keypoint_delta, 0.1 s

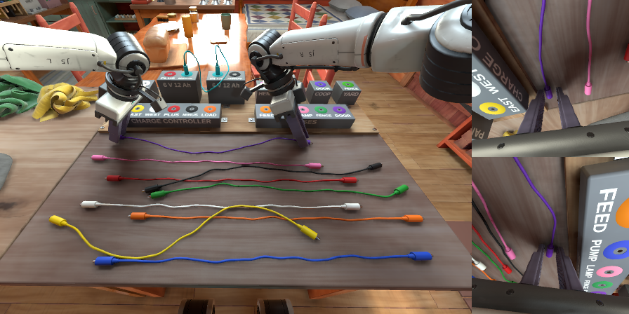R 194 363 388, 51 85 -15, 29 0 96, 25. L -343 356 402, -52 85 8, -15 0 -99, 25. Base. Head 0 49. Camera 379, 0 75 66, 100 0 0

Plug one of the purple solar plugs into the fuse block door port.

R500501499501499501501499501 L498506500499499501500499501 B500500500
